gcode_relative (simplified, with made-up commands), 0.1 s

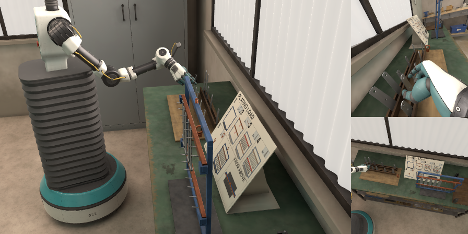R 648 -362 908, 72 -22 -66, -28 -96 2, 23, tips 15 20 124, 15 73 125, 6 44 74, -10 40 66, -21 39 60. Base. Camera -62 -1971 1681, 30 82 -49, 93 -36 -3

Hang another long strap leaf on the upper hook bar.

G91 G1 X-0.2 Y-0.1 Z-0.3 A0.0 B0.0 C0.0 S23.6
